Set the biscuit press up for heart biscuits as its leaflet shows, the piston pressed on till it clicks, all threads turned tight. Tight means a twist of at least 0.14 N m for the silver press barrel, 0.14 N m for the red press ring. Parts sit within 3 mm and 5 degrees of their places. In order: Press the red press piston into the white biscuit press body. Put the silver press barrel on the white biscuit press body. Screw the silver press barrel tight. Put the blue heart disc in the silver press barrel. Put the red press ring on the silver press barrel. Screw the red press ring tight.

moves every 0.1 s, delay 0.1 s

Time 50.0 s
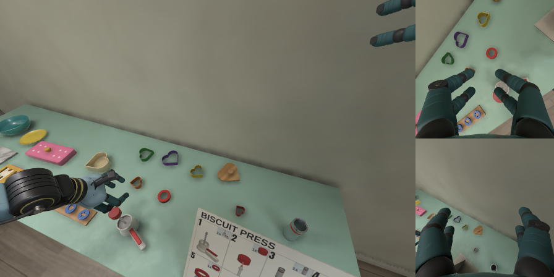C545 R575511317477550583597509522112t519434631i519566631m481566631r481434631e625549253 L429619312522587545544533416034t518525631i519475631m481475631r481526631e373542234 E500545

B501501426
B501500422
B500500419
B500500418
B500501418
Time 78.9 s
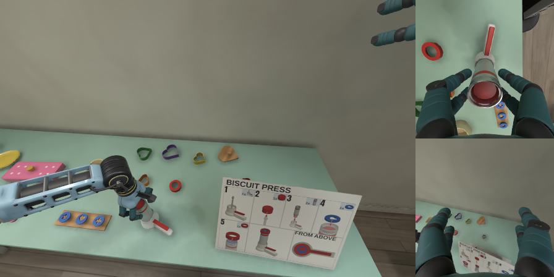C545 R575511317477550583597509522112t519434631i519566631m481566631r481434631e624549256 L439646310500600500489500401044t519530631i519470631m481470631r481530631e382570264 E500545

L499500499500421500500
L499500499501421500500
L499500499501423500500
L500500499501434500500
L500499499500449500500t500495500i500506500m500505500r500495500
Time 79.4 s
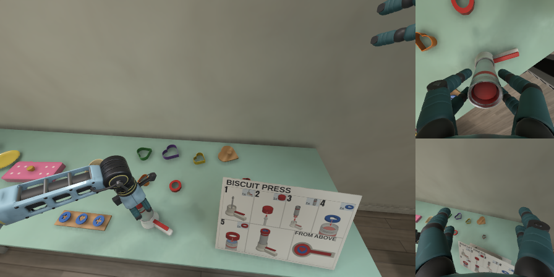C545 R575511317477550583597509522112t519434631i519566631m481566631r481434631e624549256 L439646310500600500573500432043t519530631i519471632m481470631r481530631e382572263 E500545

L500500499500468500500
Lt500495500i500506500m500505500r500495500
Lt500495500i500506500m500505500r500494500
Lt500498500i500506500m500506500r500498500
Lt500500499i500501500m500502500r500500499
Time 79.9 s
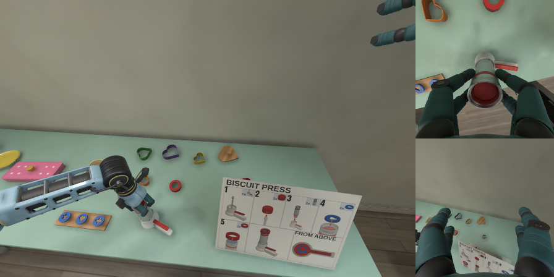C545 R575511317477550583597509522112t519434631i519566631m481566631r481434631e624549256 L439646310500600500593500462031t519524631i519477632m481476631r481525632e382573263 E500545

Lt500490497i500516494m500515495r500485495
Lt500480493i500529487m500528488r500470488
Lt500473489i500538479m500537480r500461480
L500500499500503500500t500472487i500541475m500539477r500459476
L500503499500520500500t499471486i500543472m500542474r500457474e501497504
L500506499500541500500r500457473
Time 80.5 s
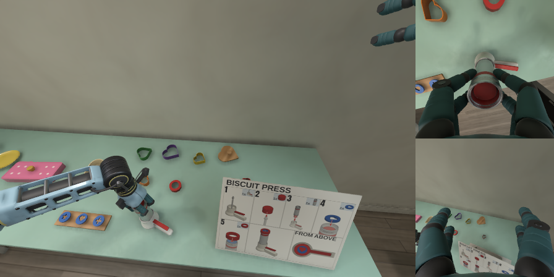C545 R575511317477550583597509522112t519434631i519566631m481566631r481434631e624549256 L439646310500600500592500461025t520521630i519479631m481479631r481522631e382573263 E500545

L500508499500558500500i500543472m500542473
L500509499500566500500
L500509499500570500500
L500509499500568499500
L500509499499556499500
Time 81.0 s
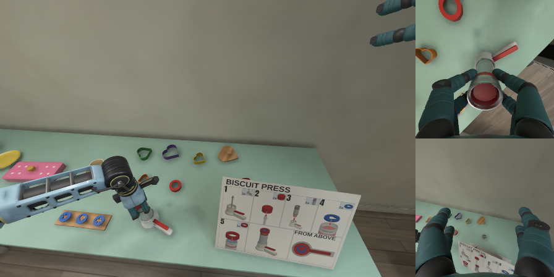C545 R575511318477550584597509522112t519434631i519566631m481566631r481434631e624549257 L439647311499600501540501409024t520520629i519480631m481479630r481522630e382571265 E500545

L500508499499542499500
L500508499499530500500
L500508498500524500500
L500508498500522500500
L500508498500521499500
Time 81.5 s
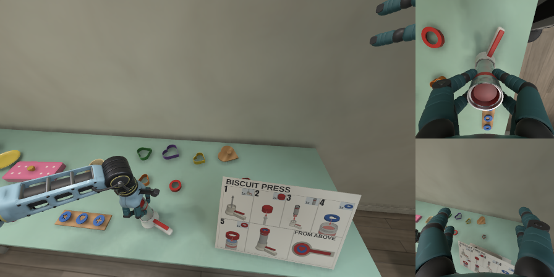C545 R575511318477550584597509522112t519434631i519566631m481566631r481434631e624549257 L439647311499600501491501400024t520520629i519480631m481479630r481522630e382571265 E500545

L500508498499521499500
L500508498499519499500
L500508499499515500500
hold
hold
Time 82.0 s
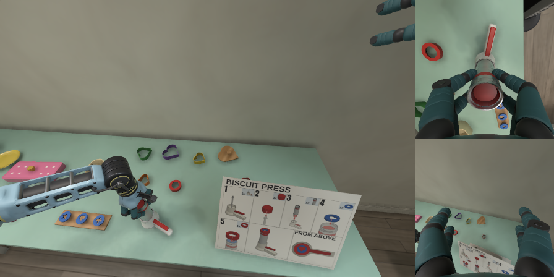C545 R575511318477550583597509522112t519434631i519566631m481566631r481434631e624549257 L439647311500600501468500405024t520520629i519480631m481479630r481522630e382570265 E500545

hold
L499500500500500500500
hold
hold
hold
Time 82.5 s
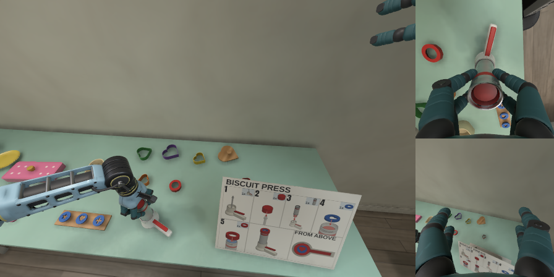C545 R575511318477550583597509522112t519434631i519566631m481566631r481434631e624549256 L439646310499600501467500406024t520520629i519480631m481479630r481522630e382570265 E500545

hold
Lt499476490i500540475m500540476r500459476
Lt499484495i500529488m500529488r500470488
Lt499503503i500504502m500504502r500495502
Lt498529505i500471505m500471505r500526505
Lt499538503i500460501m500459501r500537501
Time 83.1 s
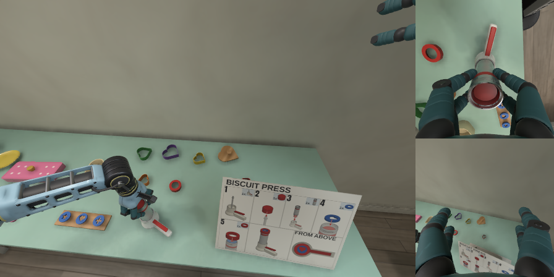C545 R575511317477550583597509522112t519434631i519566631m481566631r481434631e624549256 L439646310499600501466500406026t521521630i519480632m481479631r481524632e382570265 E500545

Lt499534499i500462498r500539497
Lt499519496i500474495m500475495
Lt499511497
hold
L500496499t500495499i500506499m500506499r500494499
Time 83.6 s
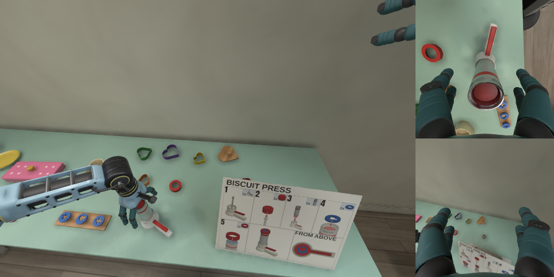C545 R575511317477550583597509522112t519434631i519566631m481566631r481434631e624549256 L439647310499600500466500406110t519563632i519437632m481437632r481564631e382570265 E500545

L500483499t500488500i500511500m500512500r500488500
L497469499500498500500t500489500i500511500m500512500r500488500
L489463498501493502500t500489500i500511500m500511500r500488500
L477466497502485504500t500489499i500511500m500511500r500488499
L461483495504472508500t500489494i500511496m500511494r500488493
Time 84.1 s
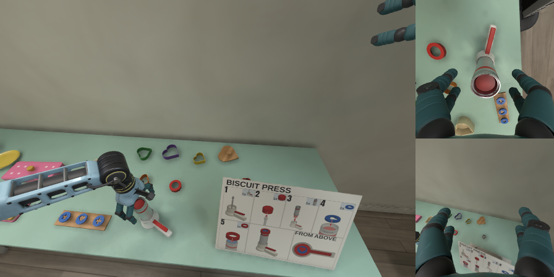C545 R575511317477550583597509522112t519434631i519566631m481566631r481434631e624549256 L439640310499600501468501405089t519552631i519447631m481448631r481552631e380568263 E500545

L448501495507460511500t500488487i500511490m500511489r500487487
L442515494511451513500t500484483i500515484m500517482r500484483
L442521494514446513500t500487486i500514484m500514485r500487486
L445524494518443513500t500494494i500511487m500511489r500491490
L447525494521442513500t500497496i500504494m500504495r500496495
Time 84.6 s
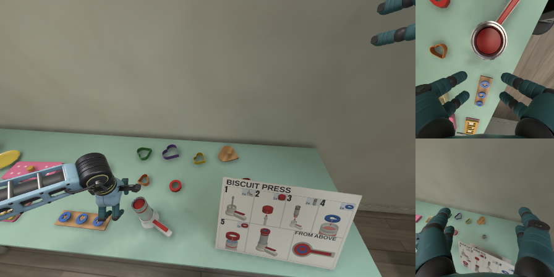C545 R575511317477550583597509522112t519434631i519566631m481566631r481434631e624549256 L421639309484599507517509402046t519530614i519467618m481469616r481531616e376564254 E500545

L448525494524442512500t500498498i500503497m500502497
L448526494526443511500t500494497i500508497m500507497r500493497
L448527494529445510500t500499499i500502499m500501499r500498499
L447528494531446509500t500501500i500500499m500499500r500501500
L444530494533449508500i500497500
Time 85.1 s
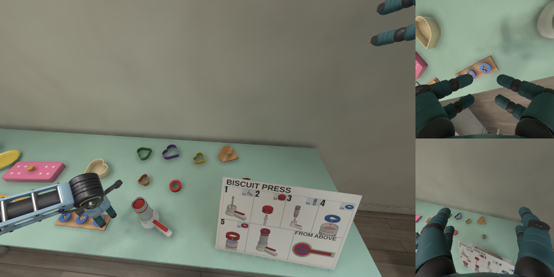C545 R575511317477550583597509522112t519434631i519566631m481566631r481434631e624549256 L400648308462591514575540447032t519524610i519476610m481476610r481524610e375564249 E500545

L443530494534453507500
L447528494530462506500
L455524494523472505500
L470516495515484503500
hold
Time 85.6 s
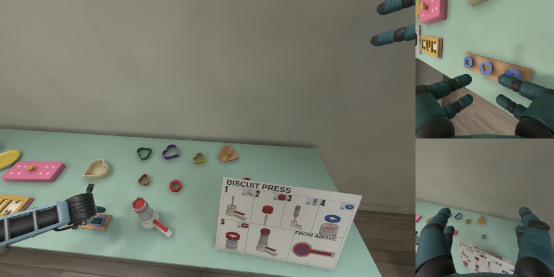C545 R575511317477550583597509522112t519434631i519566631m481566631r481434631e624549256 L378660306443579521582554519036t519526611i519474610m481474611r481526610e375567247 E500545

hold
hold
hold
hold
L496506502497499493500
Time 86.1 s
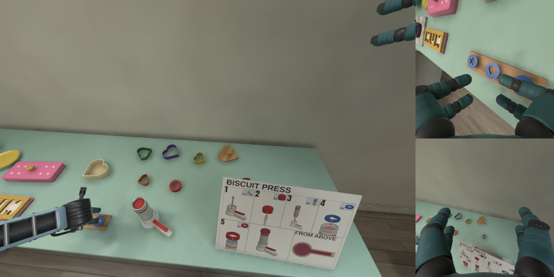C545 R575511317477550583597509522112t519434631i519566631m481566631r481434631e624549256 L375661306441578522580554525036t519526611i519474610m481474611r481526610e375567247 E500545

L492511504494499485500
L488516507490500475500
L486519507488500467500
L485520508487500463500
L486519510489499462500
